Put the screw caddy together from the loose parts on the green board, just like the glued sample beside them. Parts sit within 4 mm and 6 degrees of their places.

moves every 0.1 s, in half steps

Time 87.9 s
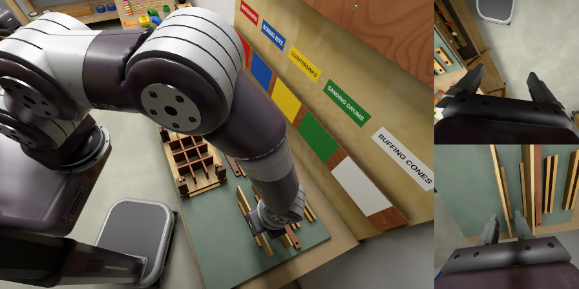C556 R530642281498600503593500538036e495526290 L348592400500600500401500513094e339487351

R498524501
R498536501
R498538501
R497528499
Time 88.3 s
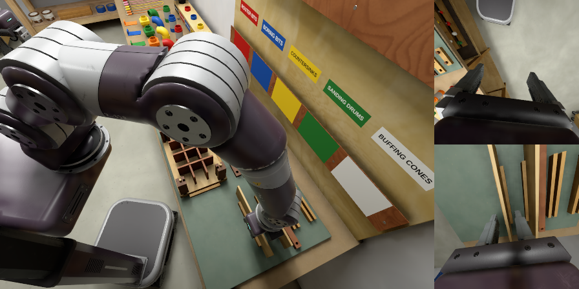C556 R530649281498600503593500538036e497531289 L348592400500600500401500513094e339487351

R497514499
hold
hold
R498498501500500500464
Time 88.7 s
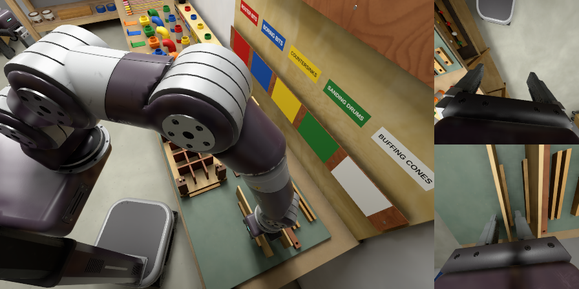C556 R530651281498600503593500538036e497533289 L348592400500600500401500513094e339487351

R498498501
hold
hold
R497494499
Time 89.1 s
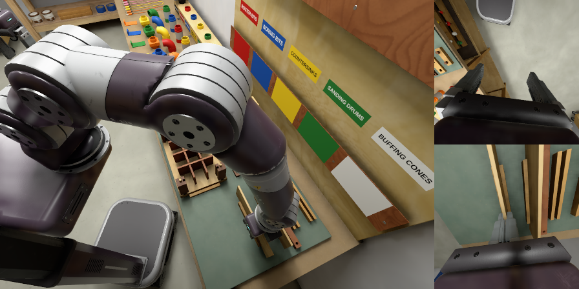C556 R530651281498600503593501538005e497533289 L348592400500600500401500513094e339487351

R497472499
R497448502
R486424508
R475410517500500500500
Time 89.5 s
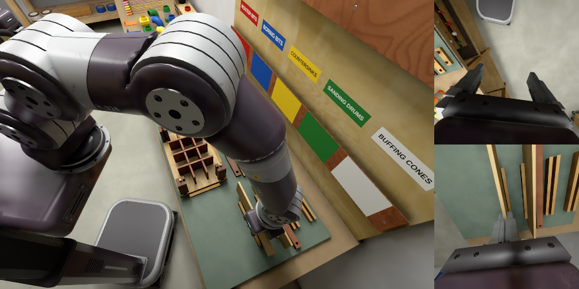C556 R529641282499600503593500538005e494524290 L348592400500600500401500513094e339487351

R457412533
R439418546498500501500
R432430553
R430442554497500502500
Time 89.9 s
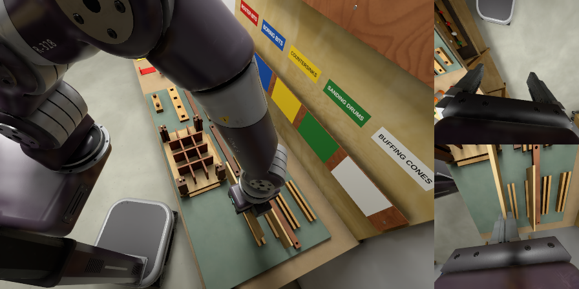C556 R518624291500600501593500538005e483507297 L348592400500600500401500513094e339487351

R422464560
R414482567
R409490570
R406490572500498500500
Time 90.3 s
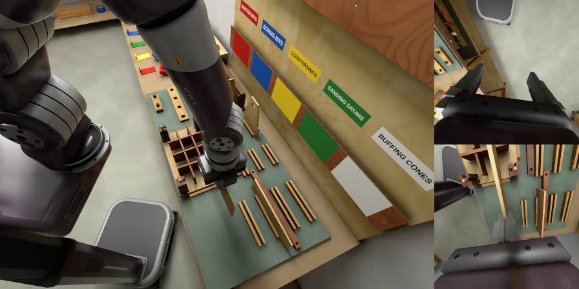C556 R501619304499600500593501538005e473498306 L348592400500600500401500513094e339487351

R404492573
R404492573
R406492572
R408492572503500501500e442486543
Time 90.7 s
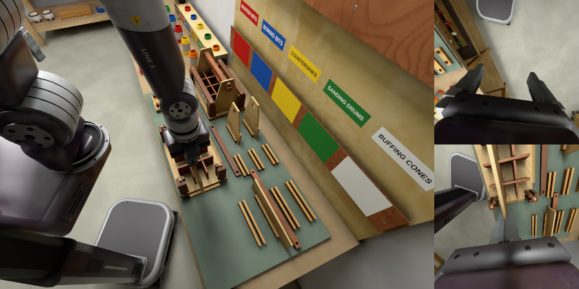C556 R481617319500600499592500538005e462493316 L348592400500600500401500513094e339487351

R414496567e441494538
R422502557e453500534 Le500500500
R447524540e488518533 Le500494504
R470542523e525534537
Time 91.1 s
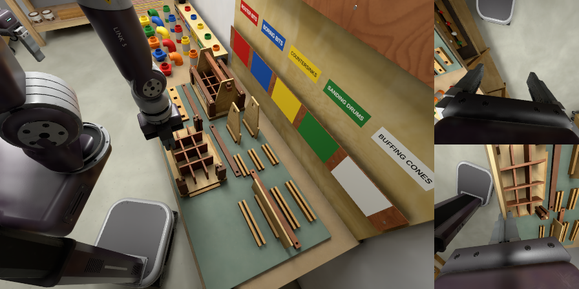C556 R466619331500600499592500539005e453493324 L348592400500600501401500513094e339487351

R487540510e526532527 Le500500500
R495524503e516520514
R497512499e506512506 Le500498500
hold
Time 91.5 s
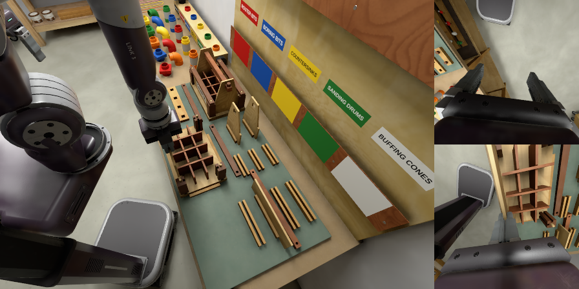C556 R465625332500600500592501538005e457498328 L348592400500600500401500513094e339487351

R499500498
hold
hold
hold
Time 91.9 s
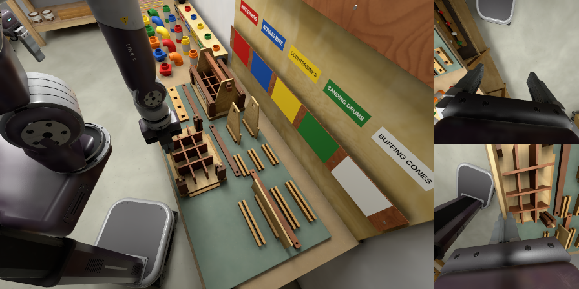C556 R465625332500600500592500539005e457499328 L348592400500600500401500513094e339487351

hold
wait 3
R499500498
hold
R499498498
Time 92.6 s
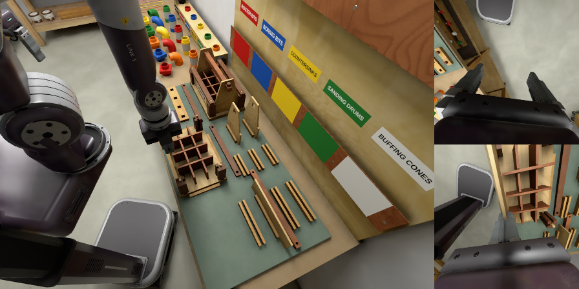C556 R465626332500600500592500539005e457499328 L348592400500600500401500513094e339487351

hold
hold
R497504499
R497508499
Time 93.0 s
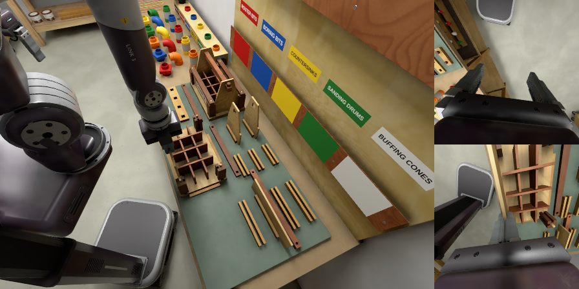C556 R465626332500600500592500538005e457499328 L348592400500600500401500513094e339487351

R499510498e500510500 Le500498500
R499508498e499510498
R497506499e497508499 Le500498500
R497504499e500506500
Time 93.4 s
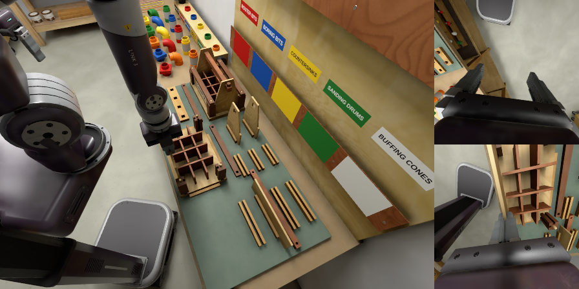C556 R465628332500600500592500538005e457501328 L348592400500600500401500513094e339487351

R497504499e498506501 Le501498502
R498502501
R498502501
R499504498
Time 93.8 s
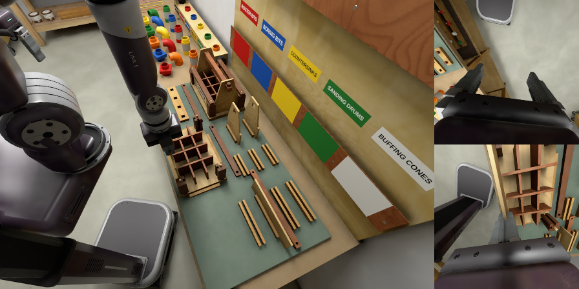C556 R465629333500600500592500538005e457502328 L348592400500600500401500513094e339487352

R499506498
R500506500e497508499 Le500498500
hold
hold
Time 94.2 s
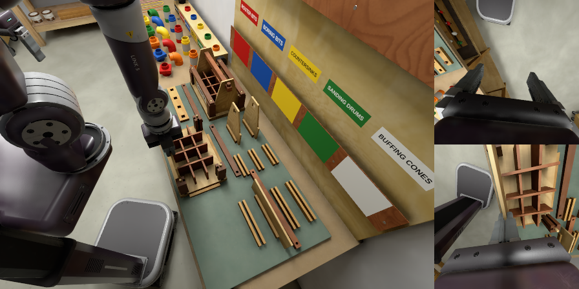C556 R465630333500600500592501539005e457504328 L348592400500600500401500513094e339486352

R499498498
hold
R499500498
R497504499
R496510498
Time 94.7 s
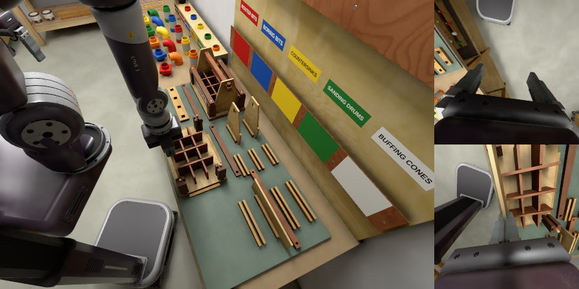C556 R464631333500600500592500539005e458504328 L348592400500600500401500513094e339486352

R498514497e516512511
R498518497e523518514
R499530498e530530519
R500544500
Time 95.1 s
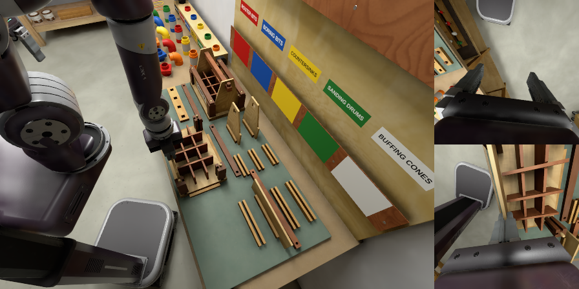C556 R464637332500600499592501538005e462509331 L348592400500600500401500513094e339486352

R500550500
R500546500
R499532498
R499518498
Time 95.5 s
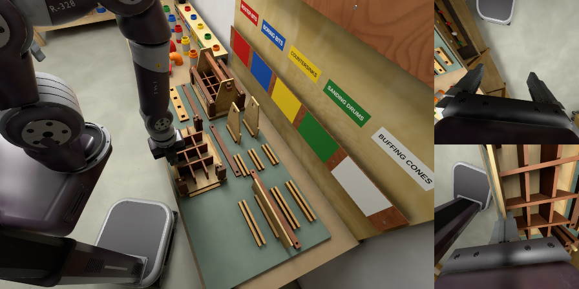C556 R465646333499600501592501539005e468518335 L348592400500600500401500513094e339486352

hold
R499502498
hold
hold
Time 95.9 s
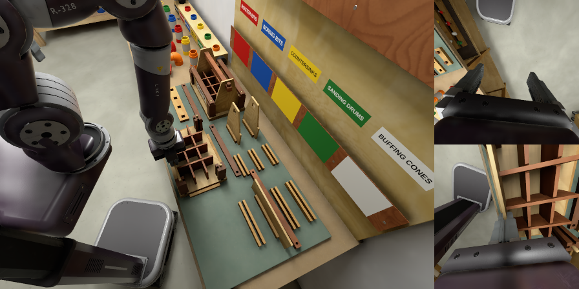C556 R465646332499600501592500539005e469519334 L348592400500600500401500513094e339486352

R499502498497500499515
hold
hold
hold
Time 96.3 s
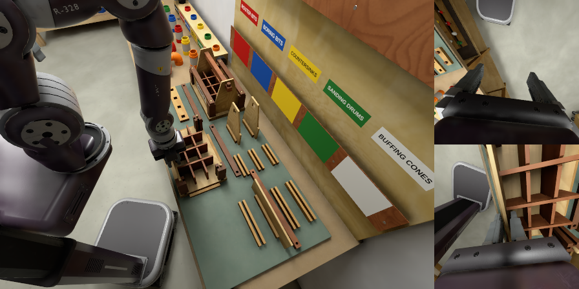C556 R465647332499600500592501539020e469520335 L348592400500600500401500513094e339486352

R499484498
R497462499
R504448495
R516446488
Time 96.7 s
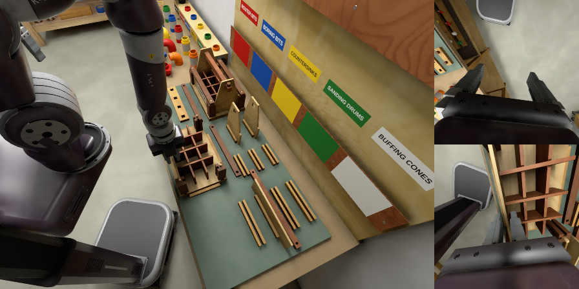C556 R465639332500600500592500539020e466513333 L348592400500600500401500513094e339486352

R537460475500500500503e510462463 Le500502500
R560480461e549482461 Le500504500
R582496450498500501504e569498456 Le499504498
R593502445e570504450 Le499504498
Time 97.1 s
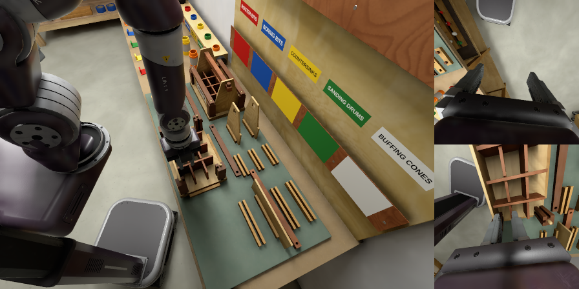C556 R479635324499600500592501539024e473508324 L348592400500600500401500513094e339487351

R594504443
R596504442
R596502442500502500504
R596500442
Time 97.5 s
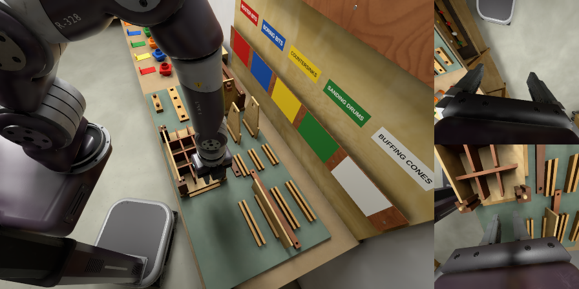C556 R500636312498600501592501538028e483511313 L348592400500600500401500513094e339487351

R597502441
R596504442
R596502442502500499503
R596502442
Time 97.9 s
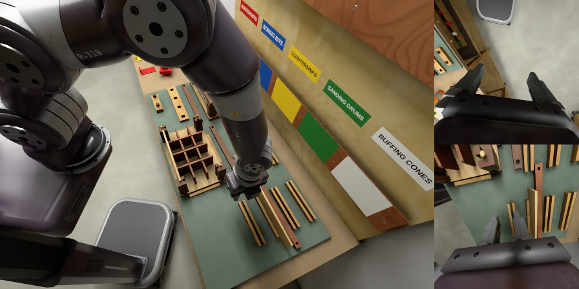C556 R521637300498600502592501538031e490516304 L348592400500600500401500513094e339487351

R596502442502500499500
R594502443
R584506449501500497503
R567516457
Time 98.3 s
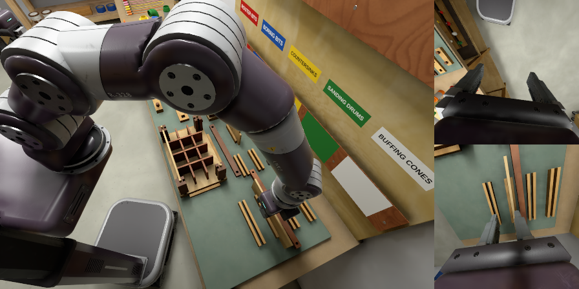C556 R539639290498600503592501538034e496526297 L348592400500600500401500513094e339487351

R543518471
R519516486
R504510495
hold
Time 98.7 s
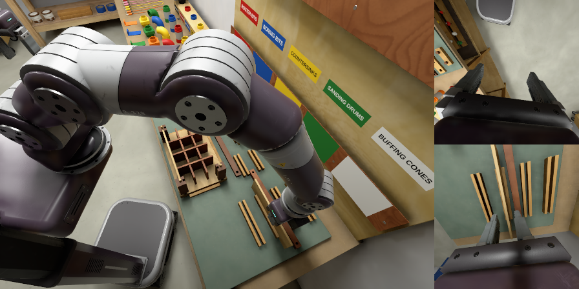C556 R544642287498600503592500538034e499532295 L348592400500600500401500513094e339487351

hold
R500498500
hold
hold
hold
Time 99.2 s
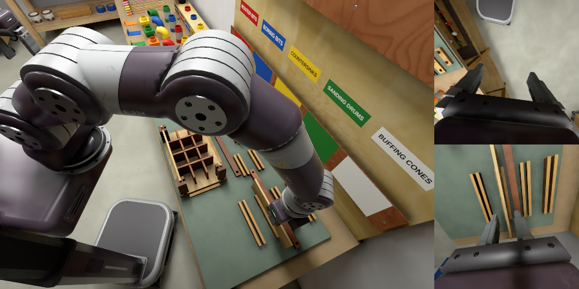C556 R544642287499600503592500538034e499533295 L348592400500600500401500513094e339487351

R497510499
R497524499
R500536500
R498538501
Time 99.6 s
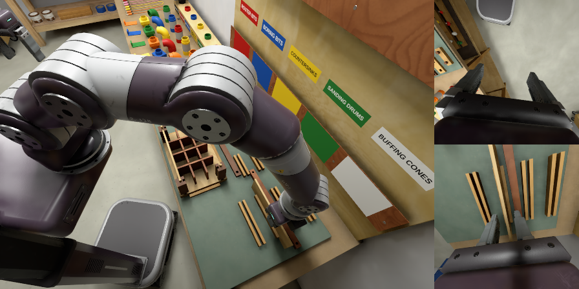C556 R544648287498600503592500538034e500536294 L348592400500600500401500513094e339487351

R498526501
R497512499
R497504499500500500500
hold
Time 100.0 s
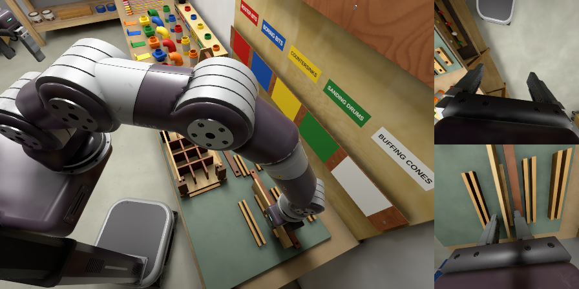C556 R544651287498600503592500538034e501540294 L348592400500600500401500513094e339487351

hold
R500496500500500500466
hold
R497498499
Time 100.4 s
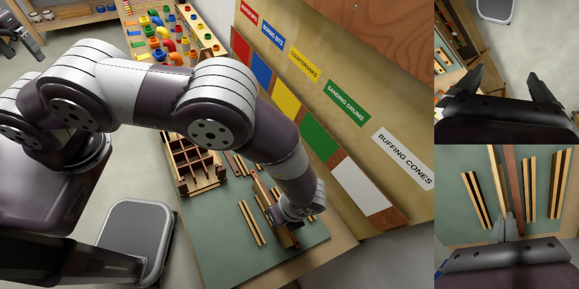C556 R544651287498600503592501538005e501540294 L348592400500600500401500513094e339487351

hold
R497494499
R498476501
R498456501
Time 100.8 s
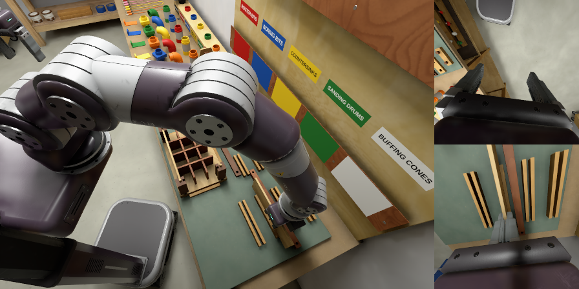C556 R544648287498600503592501538005e501538294 L348592400500600500401500513094e339487351

R493438507
R483432518
R465442538
R451458558
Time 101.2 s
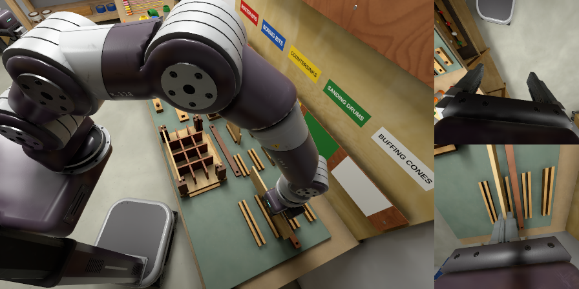C556 R539636293499600502592500538005e497526297 L348592400500600500401500513094e339487351

R441466571500500500500
R435470577498500501500
R431470579
R431470579
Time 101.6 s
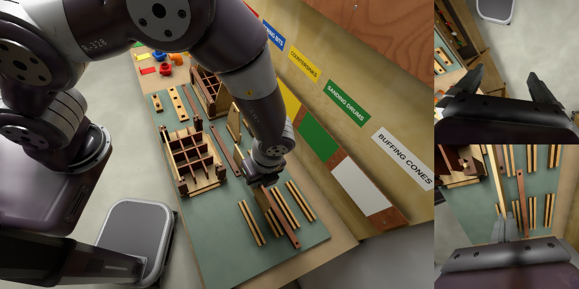C556 R526629309499600501592500538005e489514307 L348592400500600500401500513094e339487351

R431470579500500500500
R433470578
R433470578500500500500
R431470579
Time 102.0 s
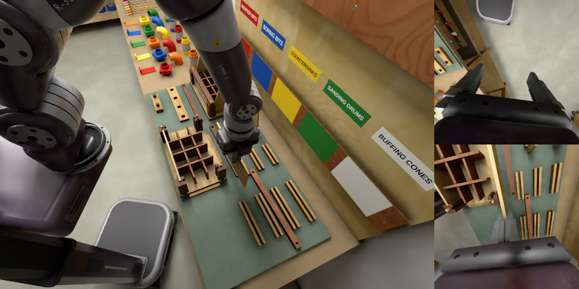C556 R512623326500600500592500538005e480505318 L348592400500600500401500513094e339487351

R432470581
R433472578
R440478567
R450490556
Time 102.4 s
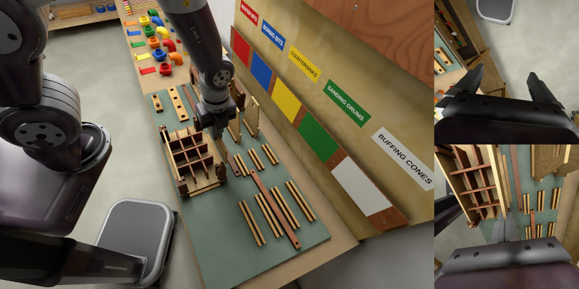C556 R499618341500600500592500538005e470499327 L348592400500600500401500513094e339487351

R466514537
R482536520
R494534509
R497522502500500500500
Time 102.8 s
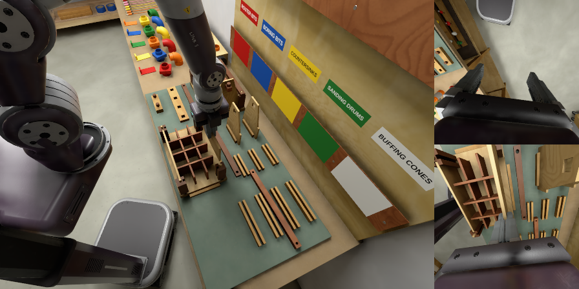C556 R496624345499600500592501538005e471503332 L348592400500600500401500513094e339487351

R497510499
hold
R499500498
hold
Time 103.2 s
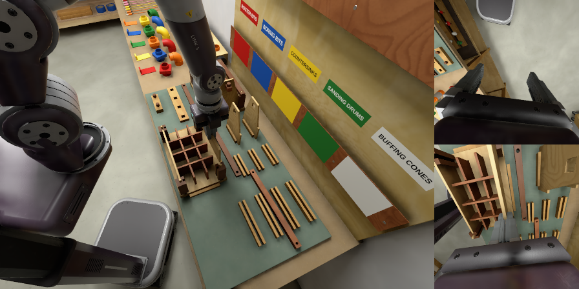C556 R496626345500600500592501538005e472504333 L348592400500600500401500513094e339487351

hold
hold
hold
R497502499
R496508500
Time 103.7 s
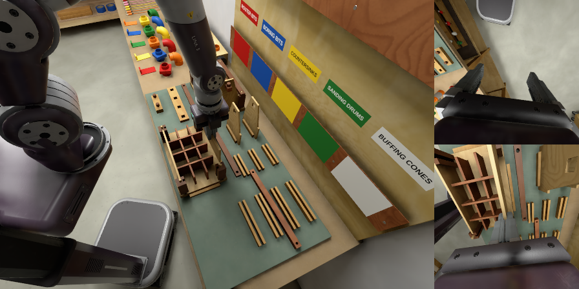C556 R496626345499600500592501538005e472504333 L348592400500600500401500513094e339487351

R497508499
R499506498
R499506498
R497506499
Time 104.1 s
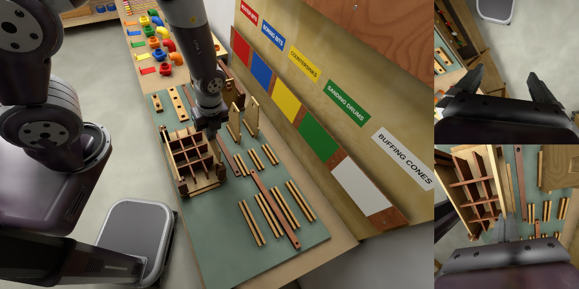C556 R496628345499600500592501538005e474506334 L348592400500600500401500513094e339487351

hold
R496502500
R496502500
R497504499
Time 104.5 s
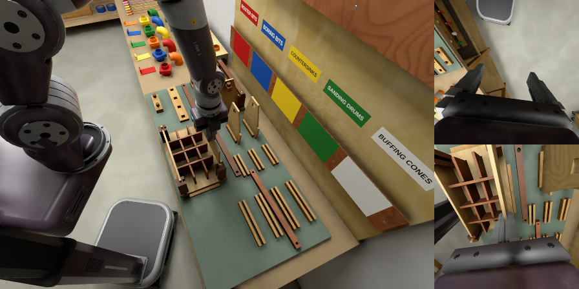C556 R496629346500600500592501538005e474506334 L348592400500600500401500513094e339487351

R499506498
R499506498
hold
hold
hold
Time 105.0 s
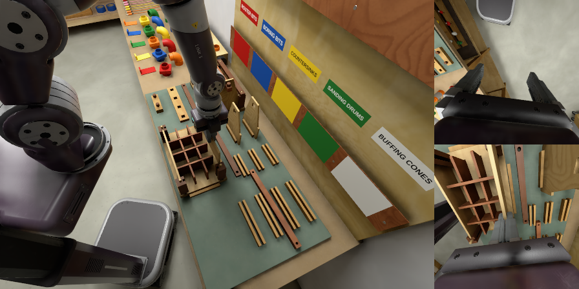C556 R496631346499600500592501538005e475508335 L348592400500600500401500513094e339487351

R499504498
R500510500
R500516500
R499518498
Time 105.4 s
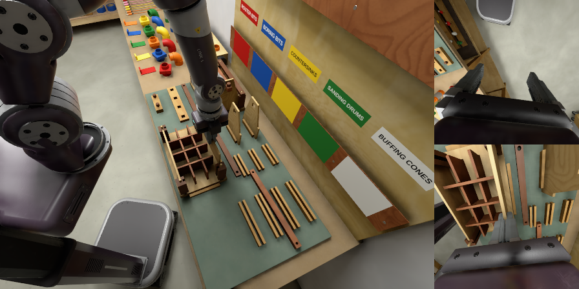C556 R496634346499600499592501538005e476510335 L348592400500600500401500513094e339487351

R498530497
R496542498
R497548499
R497546499
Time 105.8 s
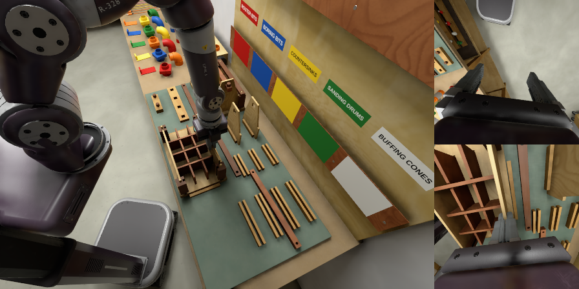C556 R496643346499600499592501538005e481517338 L348592400500600500401500513094e339487351

R496532498
R496516498
R499506498
hold
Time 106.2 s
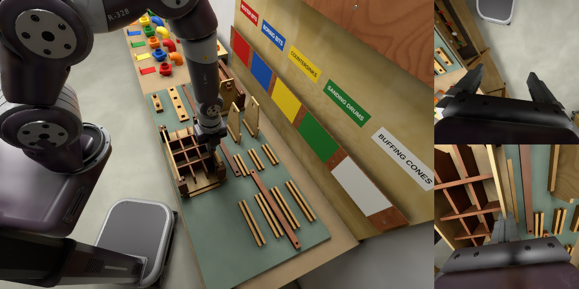C556 R496646345499600501592500538005e483521338 L348592400500600500401500513094e339487351

hold
hold
R497502499499500498515
hold
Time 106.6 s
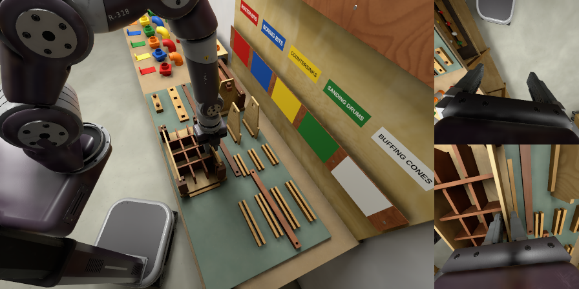C556 R495647346500600500592500539020e483521339 L348592400500600500401500513094e339487351

hold
hold
R499494498
R499476498
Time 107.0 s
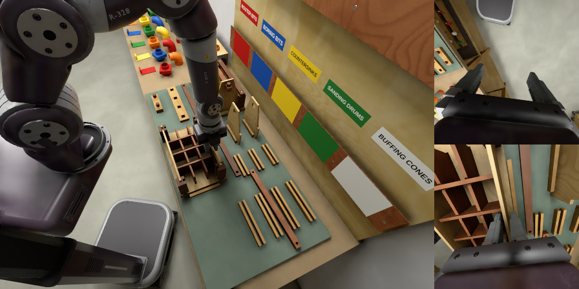C556 R496646346500600500592500539020e483521339 L348592400500600500401500513094e339487351

R499456498
R504438507
R513430518498500501505
R528434539
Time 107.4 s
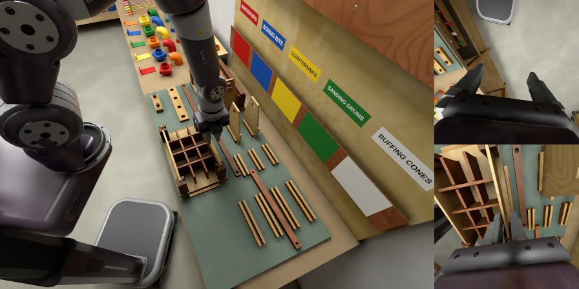C556 R498633349500600499592500539025e477512337 L348592400500600500401500513094e339487351

R544440557500500500507
R552446566
R553448568501502502504
R551452568
